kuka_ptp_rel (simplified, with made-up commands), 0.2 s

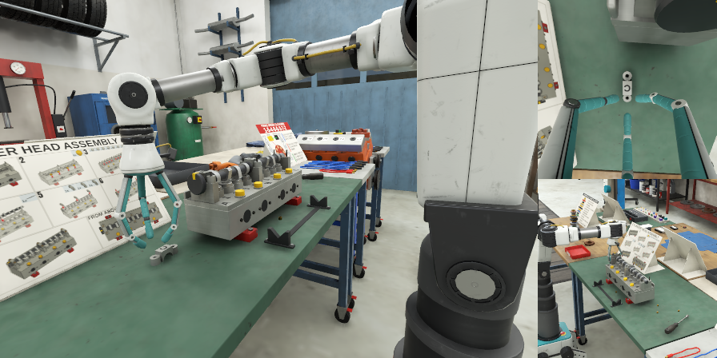R joints 95 12 -105 78 -86 76 88, 544 72 841, 0 0 -100, -92 39 0, 36, tips 0 -25 200, 21 12 200, -21 12 199. Torso joints 323. Base. Camera 49 368 1083, 53 -82 -23, -84 -54 -4

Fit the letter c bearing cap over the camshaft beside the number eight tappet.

PTP_REL {A1 -0.89, A2 -0.11, A3 -0.45, A4 -0.40, A5 -0.62, A6 -0.78, A7 -0.14}
GRIP(36.6)
